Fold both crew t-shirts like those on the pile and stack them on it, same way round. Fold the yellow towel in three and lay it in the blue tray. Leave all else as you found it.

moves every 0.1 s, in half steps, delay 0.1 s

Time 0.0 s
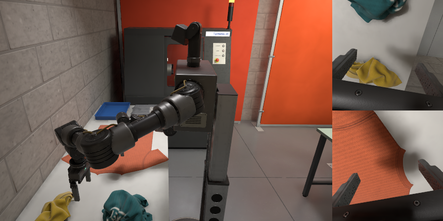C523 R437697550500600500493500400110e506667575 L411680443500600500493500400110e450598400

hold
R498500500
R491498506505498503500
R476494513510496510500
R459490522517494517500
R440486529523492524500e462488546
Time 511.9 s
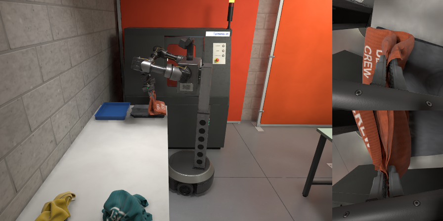C523 R467683812530595500405530499007e477587858 L468683759531595501405531499008e444590702

hold
hold
B501500500
B509500500
B523500500
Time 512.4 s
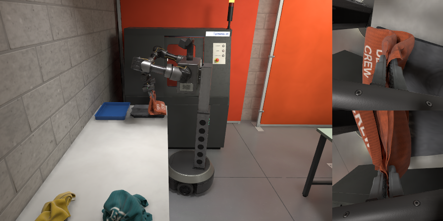C523 R467683812530595500405530499007e477587858 L468683759531595501405531499008e444590702

L496502501500500498500 B534500499
L488504502 B535500498
B525500498
hold
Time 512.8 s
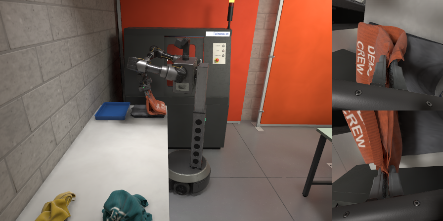C523 R456683814530595500405530499007e466587860 L456683762531595501405531499008e433590705

hold
hold
hold
hold
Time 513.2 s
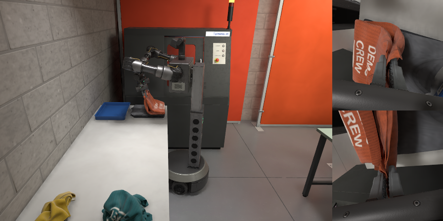C523 R453683815531595500405531500007e464587862 L453683763532595500405532500008e430590706

hold
hold
L492504501
hold
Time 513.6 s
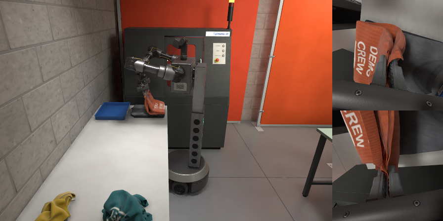C523 R453684815531595500405531499007e463587861 L453683763531595500405531499008e430590706

hold
hold
hold
hold
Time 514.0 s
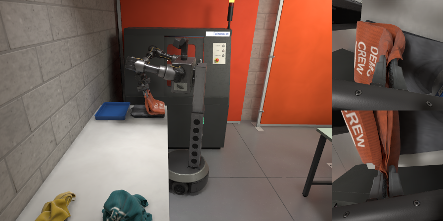C523 R454683815530595500405530499007e463587861 L455683762531595501405531499008e430590705

hold
hold
hold
hold
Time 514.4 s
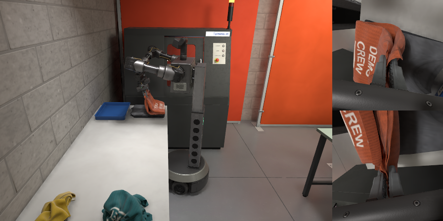C523 R453683815531595500405531499007e463587861 L454683762531595500405531499008e430590705

hold
hold
R498502500 L496502501
R496506499 L496506499
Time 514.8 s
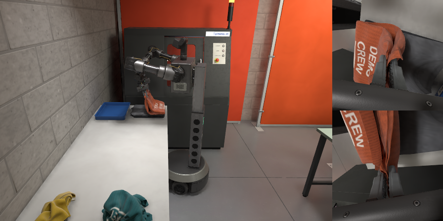C523 R453683815531595500405531499007e463587861 L454683762531595500405531499008e430590705

R489512498500500498500 L491512498500500498500
R486516499 L485516497
R483518497 L481518497
R481518497502500498500 L481518497500500498500
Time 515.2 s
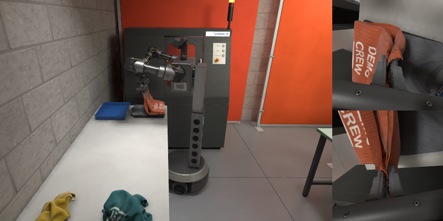C523 R452685815531595500405531500007e462589860 L452685762532595500405532499008e430592706

R483518497 L483518497
R484518499500498498500 L483518497500500498500
R484520499500498498500 L481520497500500498500
R482520499 L481520497
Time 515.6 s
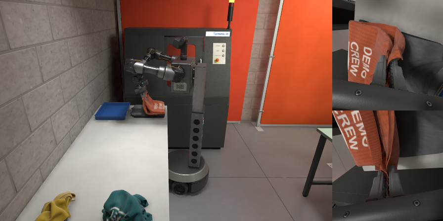C523 R448689814532595500405532500007e461592857 L449689762533594500406533500008e429594706

R481520497502500498500 L481520497500500498500
R483520497499500496500 L483520497
R483520497 L483522497502500498500
R484522499500500498500 L483522497
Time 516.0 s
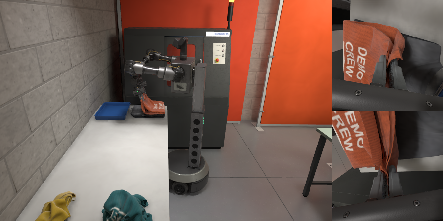C523 R445693814534594500406534499007e459595853 L445693761534594500406534500008e428597707

R484520499 L482520499500498498500
R484522499502500498500 L484520499500500498500
R484520499 L484520499500500498500
R484522499500500498500 L483522497500500498500
